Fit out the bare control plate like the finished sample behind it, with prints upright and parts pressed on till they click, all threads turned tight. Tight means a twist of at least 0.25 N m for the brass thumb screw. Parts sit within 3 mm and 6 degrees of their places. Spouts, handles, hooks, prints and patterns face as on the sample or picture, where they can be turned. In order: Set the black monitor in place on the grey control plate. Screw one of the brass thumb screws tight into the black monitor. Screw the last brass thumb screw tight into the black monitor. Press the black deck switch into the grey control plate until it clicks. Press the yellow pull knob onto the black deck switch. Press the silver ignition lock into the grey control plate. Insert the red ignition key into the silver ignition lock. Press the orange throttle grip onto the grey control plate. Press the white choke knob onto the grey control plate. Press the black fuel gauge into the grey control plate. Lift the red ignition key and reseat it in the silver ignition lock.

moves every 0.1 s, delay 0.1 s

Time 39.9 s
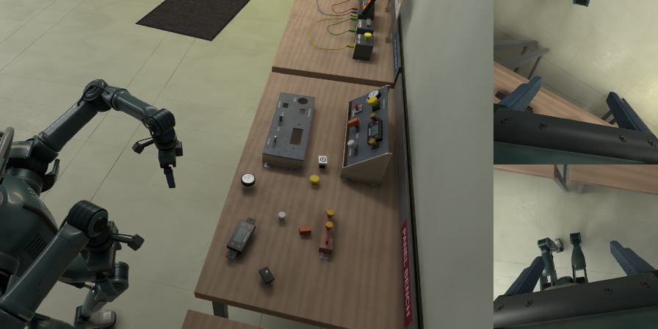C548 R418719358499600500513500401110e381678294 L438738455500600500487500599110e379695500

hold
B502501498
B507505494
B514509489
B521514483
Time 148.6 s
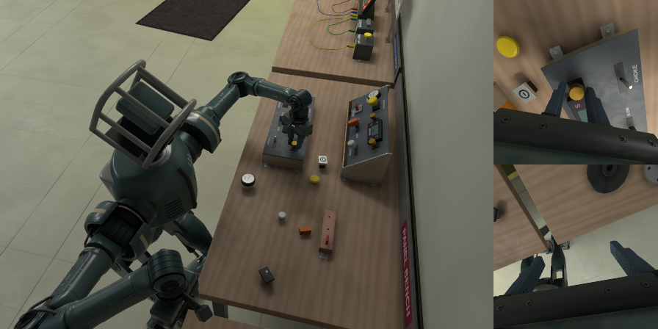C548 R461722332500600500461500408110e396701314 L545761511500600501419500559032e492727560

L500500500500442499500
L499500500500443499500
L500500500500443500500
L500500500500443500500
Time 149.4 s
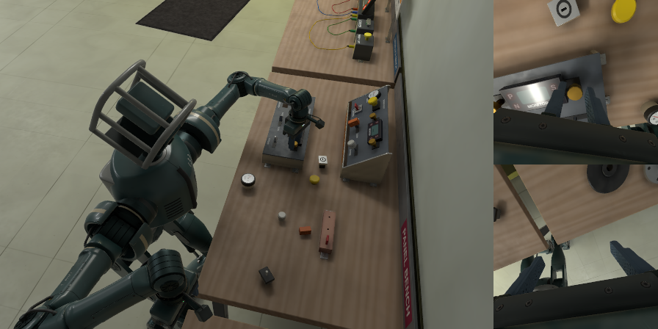C548 R461722332500600500461500408110e396701314 L545761511500600501454501411032e492726560

L500500500500443500500
L500500500500443499500
L500500500500443499500
L500500500500443500500
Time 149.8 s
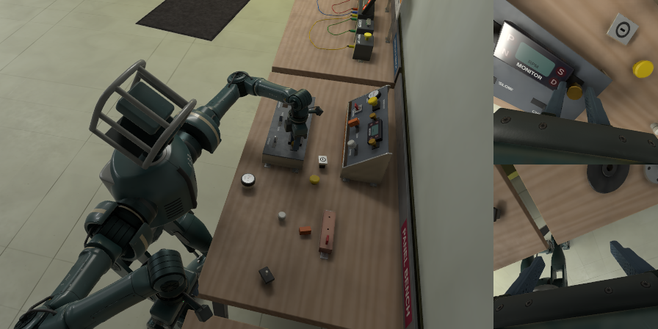C548 R461722332500600500461500408110e396701314 L545761511501600500537500407032e491726560

L500500500500442500500
L500500500500452500500
L500500500500474500500
hold
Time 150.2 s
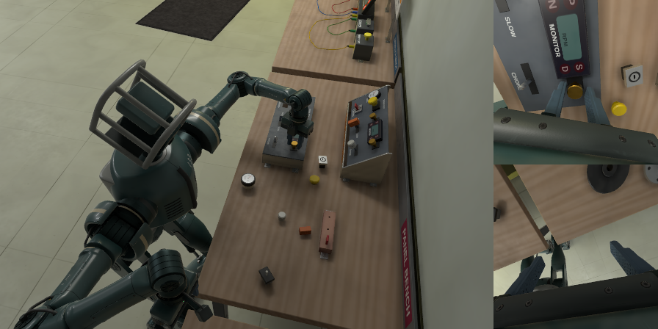C548 R461722332500600500461500408110e396701314 L545761511500600500586500449032e492726560

L500500500500499500500
hold
hold
L500500500500500500468
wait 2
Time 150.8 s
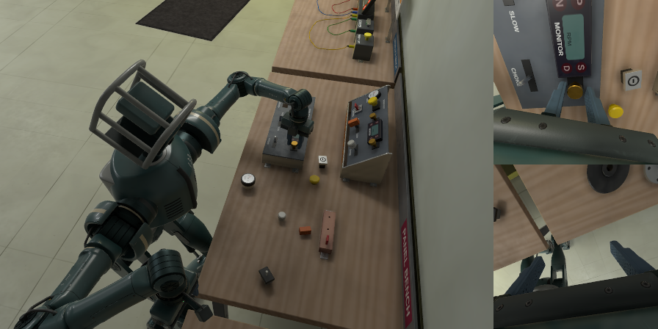C548 R461722332500600500461500408110e396701314 L545761511500600500586500450027e492726560

hold
hold
hold
L501500500500508500500
L501500500500527500500
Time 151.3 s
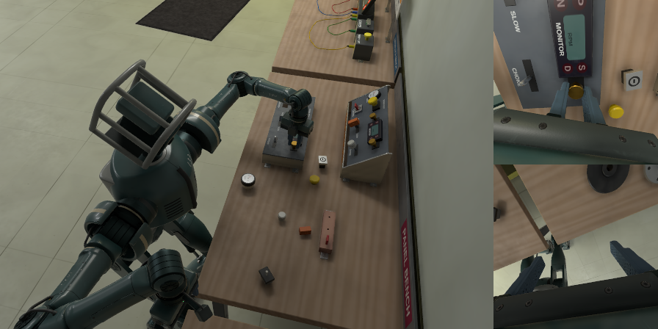C548 R461722332500600500461500408110e396701314 L544761511500600501586500449023e492726560

L501500500500543500500
L501500499500550500500
L501500499500551500500
L501500499500551500500
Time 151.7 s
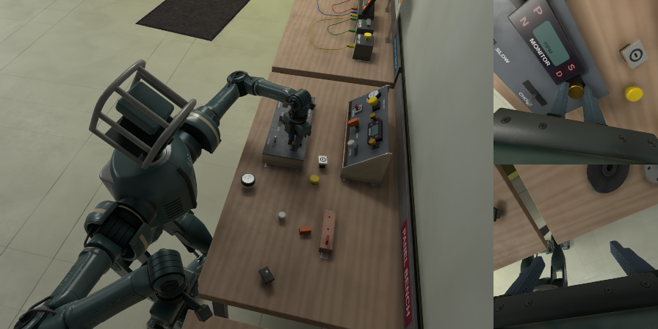C548 R461722332500600500461500408110e396701314 L544761511500600501540500408023e491726560

L501500499500551500500
L502500499500552500500
L502500499500551500500
L502500498500551500500
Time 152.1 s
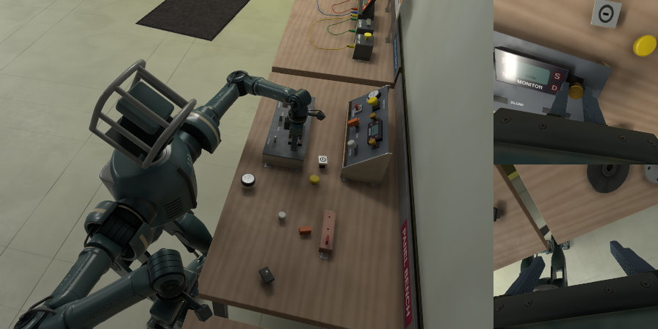C548 R461722332500600500461500408110e396701314 L544761511500600501466501406023e491726560

L501500498500551500500
L501500498499551500500
L501500498499551500500
L501500498499551501500
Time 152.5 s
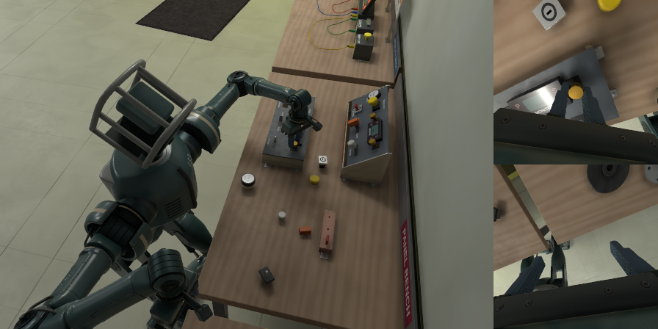C548 R461722332500600500461500408110e396701314 L544761511501600501411501454023e491726560

L501500498499552501500
L501500498499551500500
L501500498499551500500
L500500497499551501500
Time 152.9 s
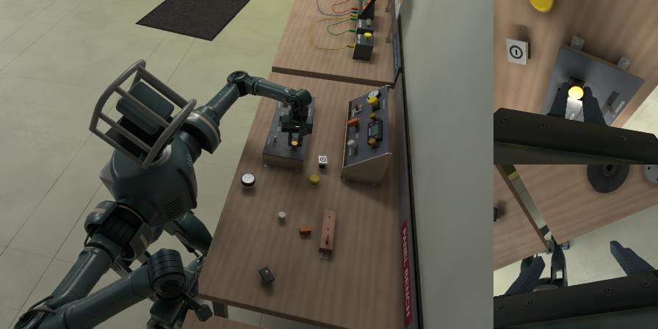C548 R461722332500600500461500408110e396701314 L544762511500600501404500527023e491726560

L500499498499548501500
L500499498500540500500
L500499498500533500500
L500499498500531500500
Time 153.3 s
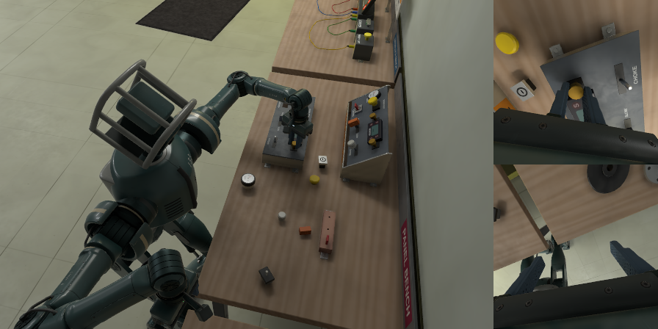C548 R461722332500600500461500408110e396701314 L545762511501600501439500580023e491726560

L500499498500531501500
L500499498500530501500
L500499498499530500500
L500499498499531500500
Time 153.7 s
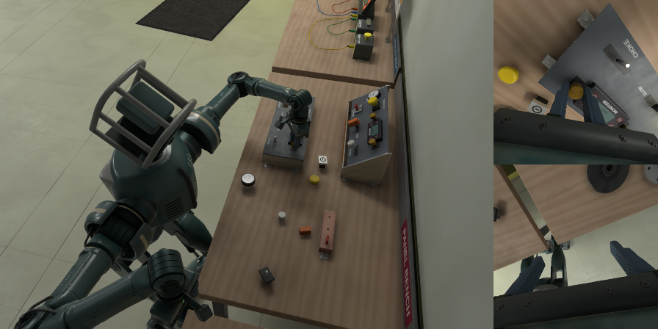C548 R461722332500600500461500408110e396701314 L545762511500600501479499598023e492726560

L500499498500528500500
L500499499500521500500
L500500500500498500500
hold
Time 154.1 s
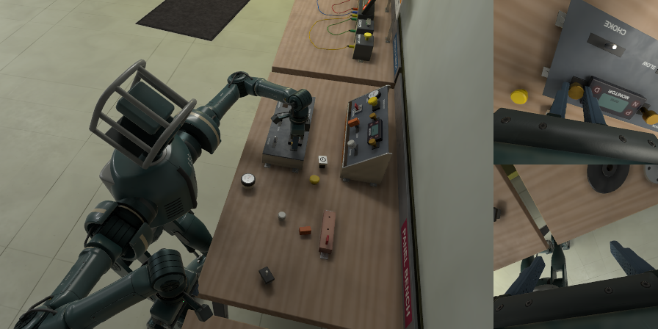C548 R461722332500600500461500408110e396701314 L545762511500600501510499600023e492726560

hold
hold
hold
L500500500500505500500
L500500500500509500500
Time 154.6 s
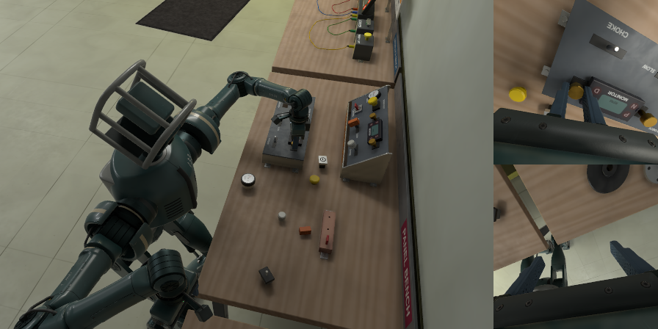C548 R461722332500600500461500408110e396701314 L545762511500600501503499600023e492726560

L500500500500507500500
hold
hold
L500500500500501500512
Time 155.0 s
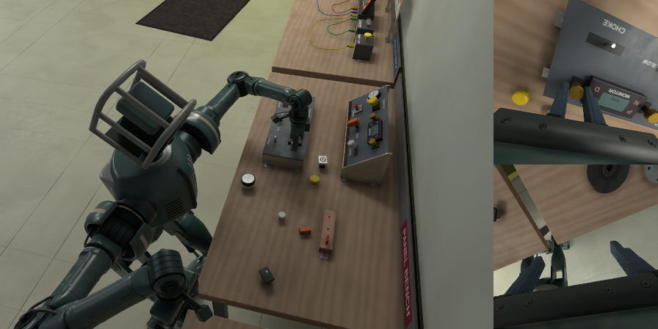C548 R461722332500600500461500408110e396701314 L545762511500600501510499599023e491726560

hold
hold
hold
hold
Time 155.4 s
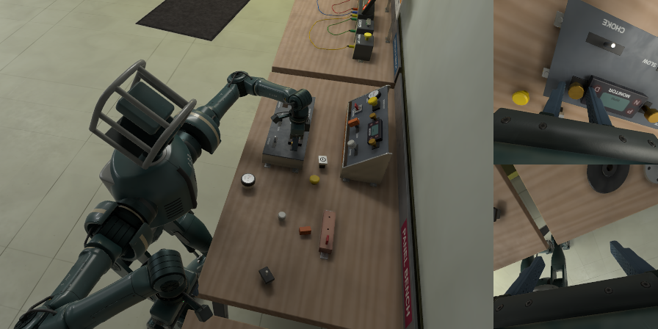C548 R461722332500600500461500408110e396701314 L545762511500600501511499599035e491726560

hold
L500493500
L499485499500498500513
L499483494500496500500
L498486490500494500500e515514491
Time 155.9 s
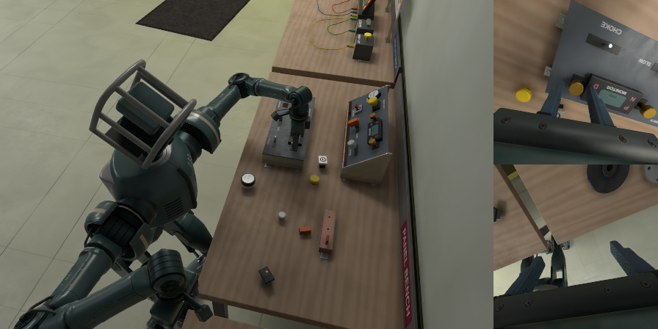C548 R461722332500600500461500408110e396701314 L544757510500600501508499600048e494729559

L497487487500493500500e514503492
L494489479500489500500e514497492
L492494466500483500500e520496487
L489499456500479500500e526499480
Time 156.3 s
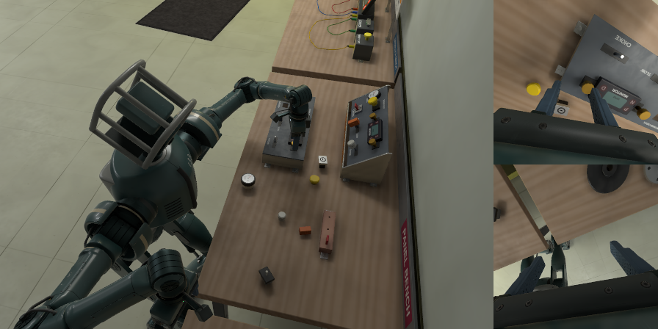C548 R461722332500600500461500408110e396701314 L542752501500600501490499600048e501730554

L488502451500477500500e529501476
L487503449500476500500e529500474
L487503448499475500500e529496470
L487504448499475500500e527489469
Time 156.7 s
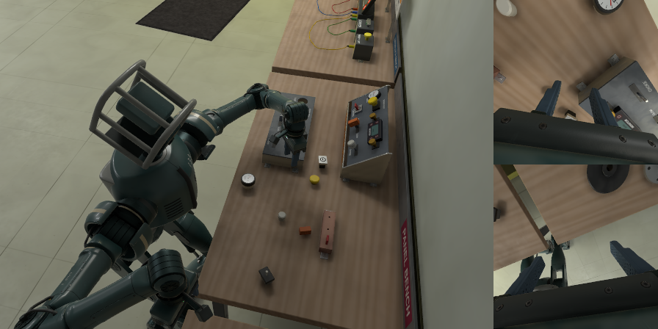C548 R461722332500600500461500408110e396701314 L537754479500600501457499590048e514730542

Re500501500 L487504449500475500500e525484468
L487503449499475500500e522479466
L487503449499474500500e520479465
L488504450499474500500e519484459
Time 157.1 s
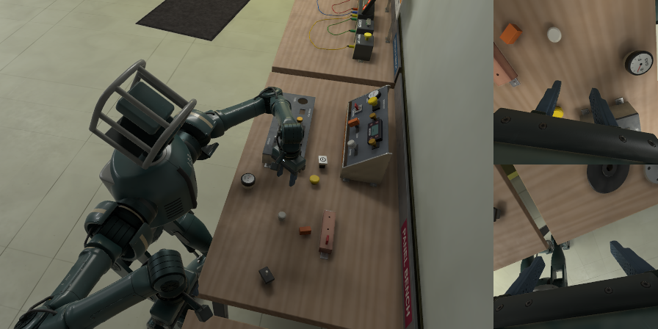C548 R461722332500600500461500408110e396701314 L531755456500600501427499568048e524721527

L488504449500475500500e519493455
L487503449499475500500e516495453
L487504449499475500500
L487504448499475499500
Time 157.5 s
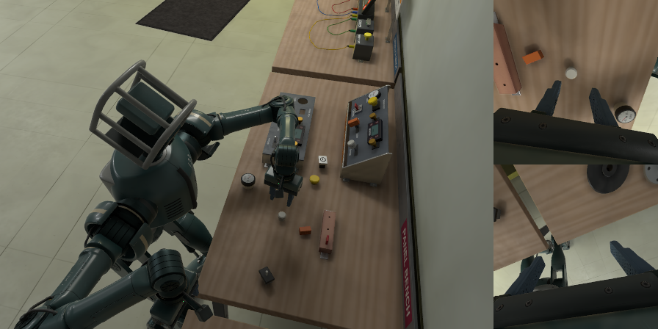C548 R461722332500600500461500408110e396701315 L526757434500600501407499536048e531718507

L487504449500475499500
L487503449499475500500
L487503449499476500500
L487504449500476500500
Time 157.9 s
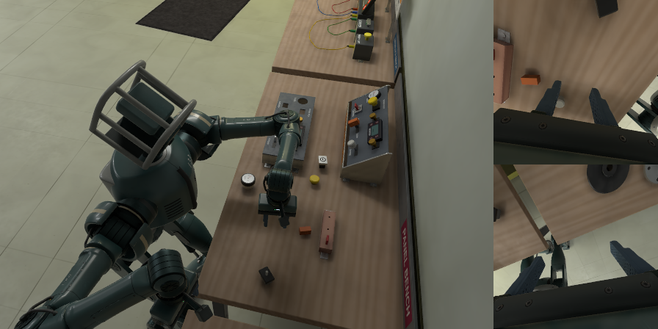C548 R461722332500600500461500408110e396701315 L520758412500600501400500500048e532716484

L487504449500475500500
L488504451499476500500
L489503456499479499500
L491503464499483499500
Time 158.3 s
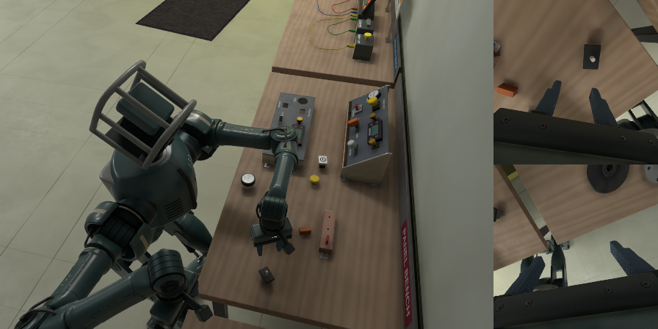C548 R461722332500600500461500408110e396701315 L515760391500600501406500466048e527715463

L493502474499488500500
L496501484499493500500
L499500493500497500500
L500500498
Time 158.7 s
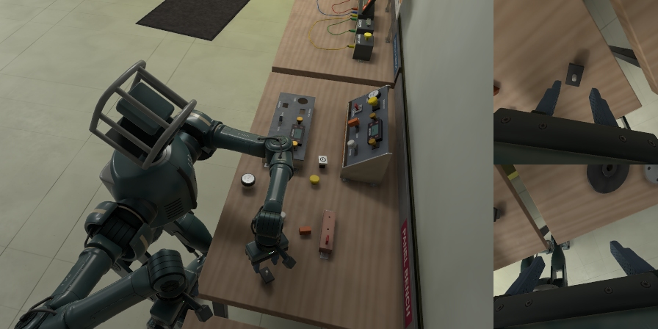C548 R461722332500600500461500408110e396701315 L513761383500600500411500454048e523715456

hold
hold
L502507500
L504515500
L503522500
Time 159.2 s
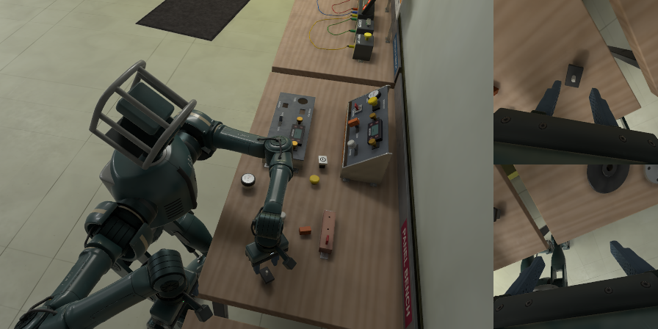C548 R461722332500600500461500408110e396701315 L513763383500600501411500454048e524717456

L502525500499500500500
L501522500
L500516500
L500508500
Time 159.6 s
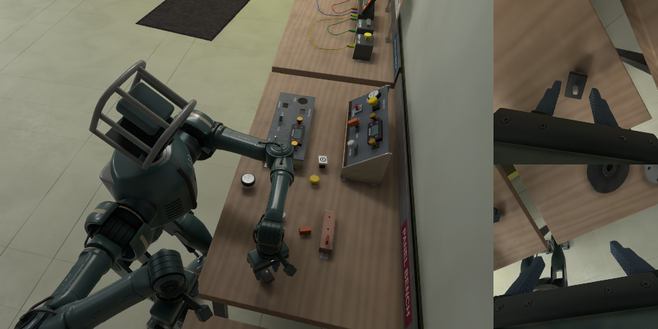C548 R461722332500600500461500408110e396701315 L514772383500600500411500454048e525721457

hold
hold
L500500500500500500460
L500500500500500500460
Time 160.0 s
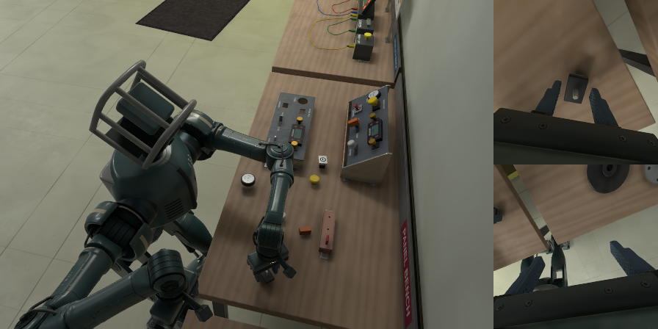C548 R461722332500600500461500408110e396701315 L514773383500600500411500454044e525722457

L500500500500500500460
L500500500500500500465
hold
hold
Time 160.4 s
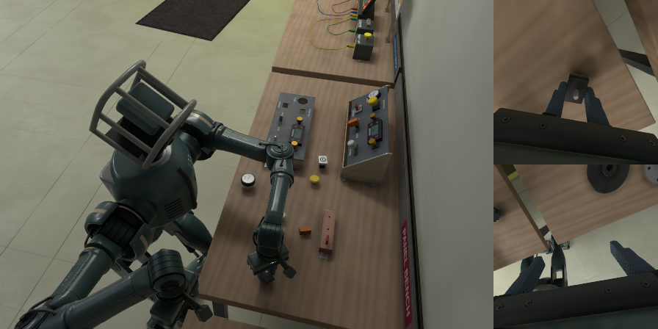C548 R461722332500600500461500408110e396701315 L514773383500600500411500454030e525722457

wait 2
L500492500
L500484500
L500473500
L500464500
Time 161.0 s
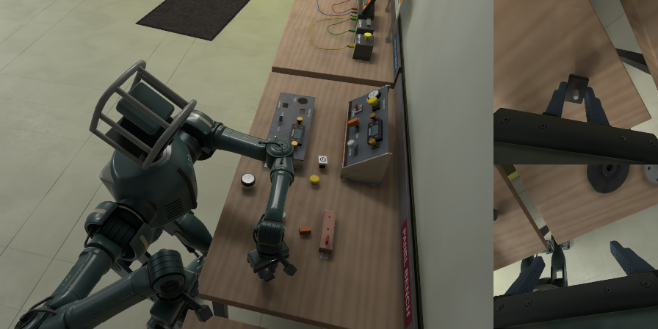C548 R461722332500600500461500408110e396701315 L514767383500600500411500454030e524718457

L500456499
L500451500
L500448500
L500449500e488464497
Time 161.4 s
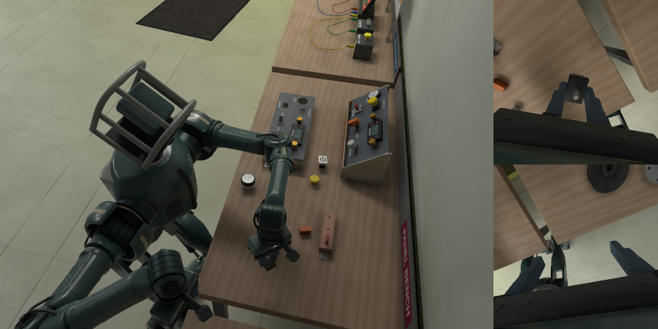C548 R461722332500600500461500408110e396701315 L514746383500600500411500454030e522708456

L500454500501500500500e485461498
L500460500e484465499
L500471500e488478499
L501481500e492485500
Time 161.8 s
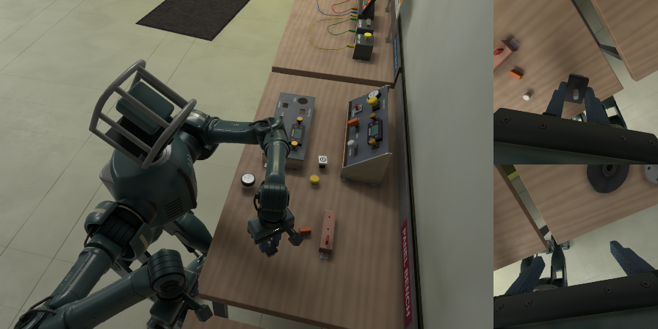C548 R461722332500600500461500408110e396701314 L514729383500600500411500454030e515694455

L500490500
hold
hold
hold
L501500501
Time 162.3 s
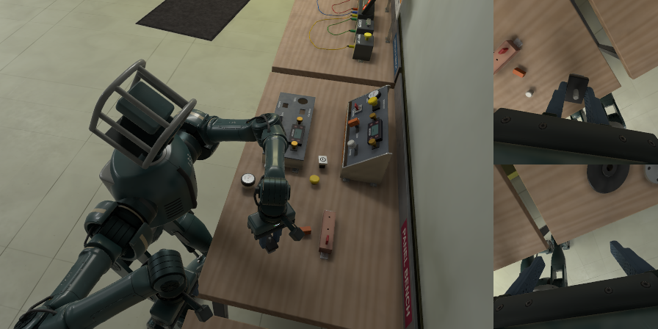C548 R461722332500600500461500408110e396701314 L514726383500600500411500454030e514692455

L503499504500501500500
L508497509500502500500
L513495516500504500500
L517494523500506500500
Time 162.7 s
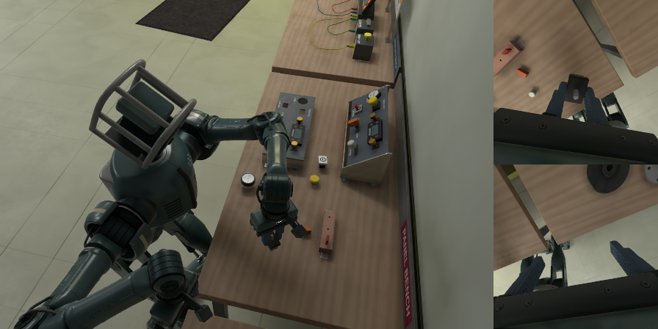C548 R461722332500600500461500408110e396701314 L517725387500600500410500457030e516691458

L521493529500507499500
L524492536500508499500e511495535
L525491542500509500500
L525492548500510500500
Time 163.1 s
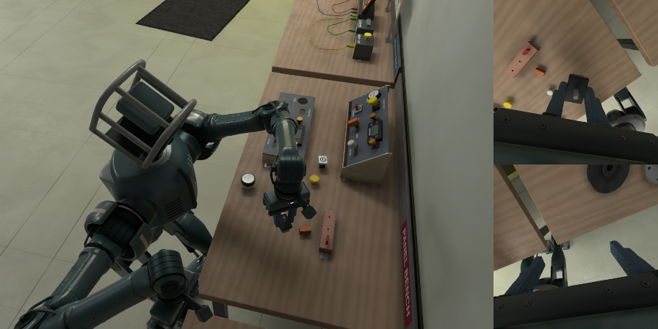C548 R461722332500600500461500408110e396701314 L527722402501600500405501468030e522690473

L524494553500512500500
L522495557500512500500e507503552
L519497560501512500500e503504553
L515499561501513500500e500507554
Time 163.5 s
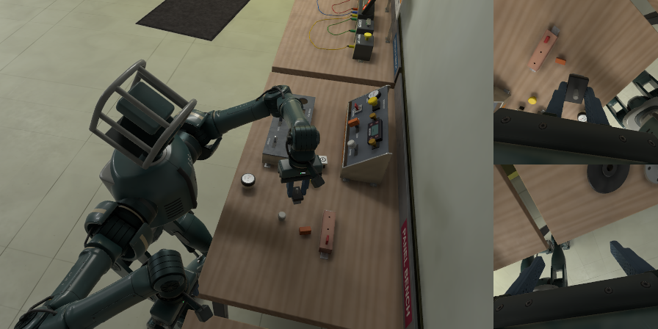C548 R461722332500600500461500408110e396701314 L536720426501600500401501486030e525692495

L511501560501513500500e496509553
L507502558501512500500e493511551
L503504555500511500500e490513549
L499506551500511501500e488513544
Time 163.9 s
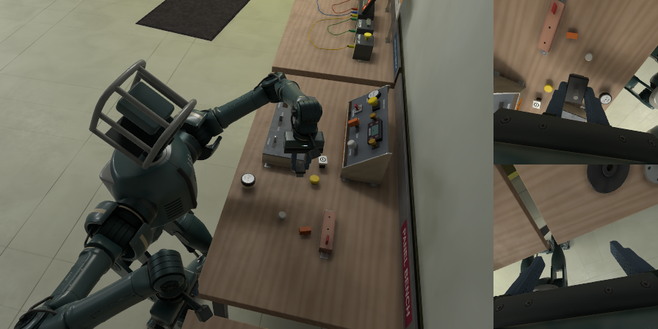C548 R461722332500600500461500408110e396701314 L540722451501600499400501504030e522697518

L497508546501510501500e487513539
L496507540501509501500e487513533
L495506533501507500500e488512527
L495506526500506500500e489510522
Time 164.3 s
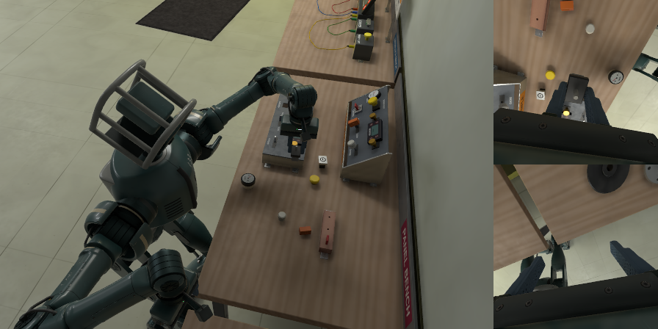C548 R461722332500600500461500408110e396701314 L538725469500600500402500518030e517703533

L495505520500505500500
L496503513501503501500
L498501506
hold
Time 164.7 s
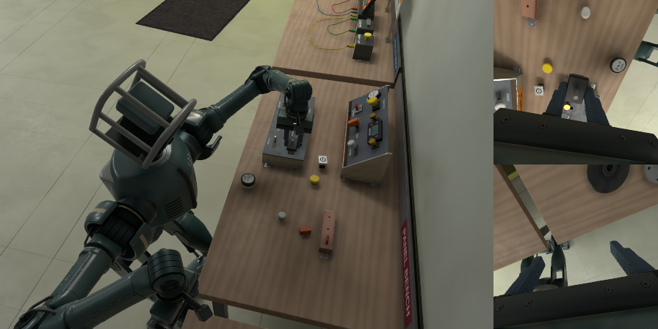C548 R461722332500600500461500408110e396701314 L536727475500600500403500523030e514705538

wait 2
R500498500
R500495500e500495500 L500501500e499497502
R500490500e500490500 Le498494504
R500487500e500486500 Le498492505
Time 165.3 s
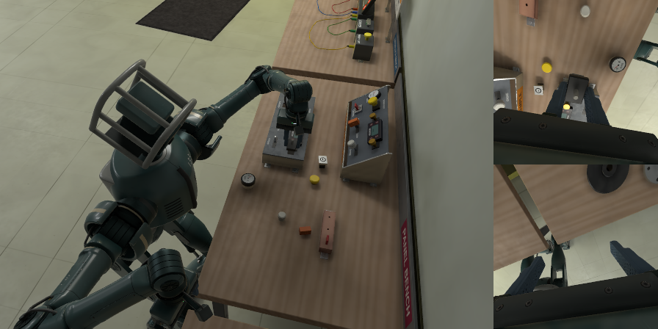C548 R461720332500600500461500408110e396699315 L536727475500600501403500523030e514704539

R500485500e500484500 Le498491505
R500483500e500482500 Le498489505
R500481500e500481500 Le498489505
R500481500e500481500 Le498489505
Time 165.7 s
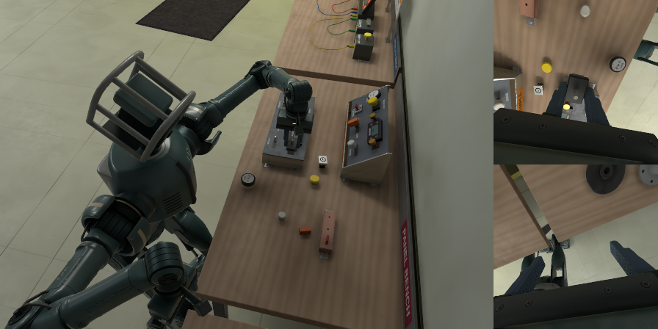C548 R461713332500600500461500408110e396691315 L536727475500600501403500523030e513699541

R500481500e500482500 L500500500499500500500e498489505
R500482500e500482500 Le498488504
R500485500e500484499 Le499489503
R500488500e500487500 L500499500e500491502
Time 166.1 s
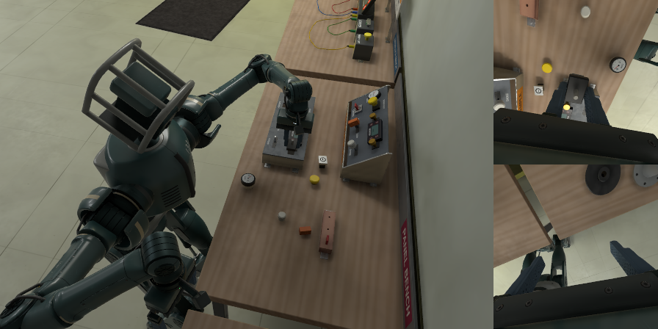C548 R461705332500600500461500408110e396683314 L536727475500600500403500523030e512695542

R500492500e499492500 Le500494501
R500495500 L500499500
hold
hold
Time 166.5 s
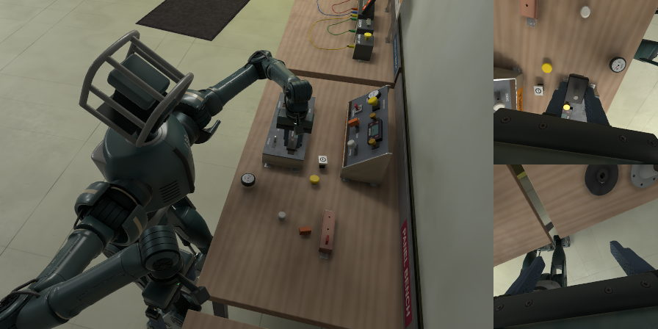C548 R461702332500600500461500408110e396681314 L536727475500600500403500523030e512693543

hold
L502501506
L504503514
L506506525
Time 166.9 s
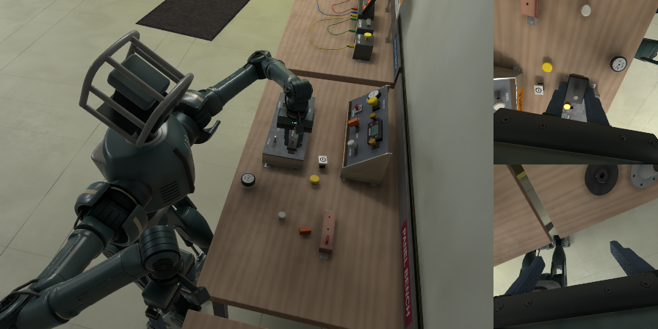C548 R461702332500600500461500408110e396681314 L537727478500600500403500523030e511694545

L507508533
L509510541
L511511546
L512512548
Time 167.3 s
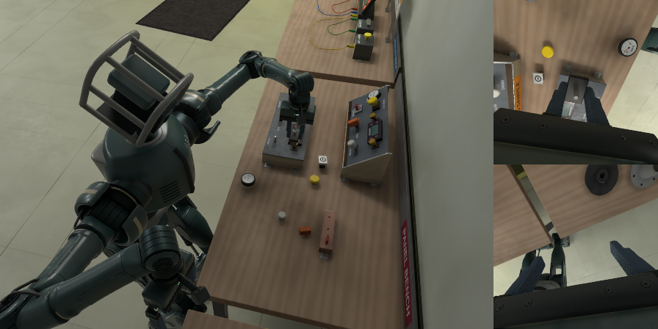C548 R461702332500600500461500408110e396681315 L541732495500600499403500523030e501700554

L512512548501500500500
L512512548
L512512549
L512512549
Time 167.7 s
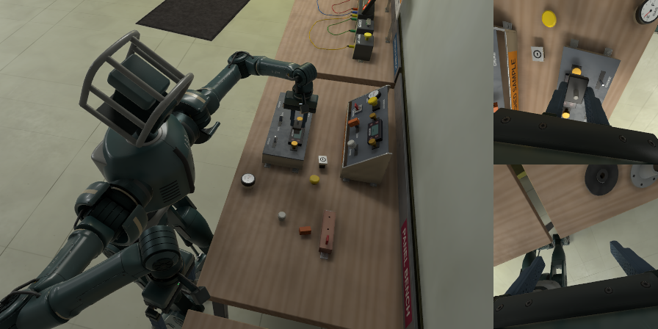C548 R461702332500600500461500408110e396681314 L546737516500600500403500523030e491705561

L512512548
L512512547
L512512548
L512512548
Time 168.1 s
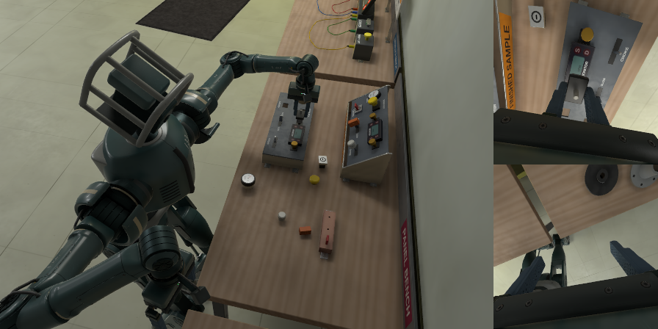C548 R461702332500600500461500408110e396681314 L551743537500600500403500523030e484707564

L512512548
L511513548
L511514546
L510516540
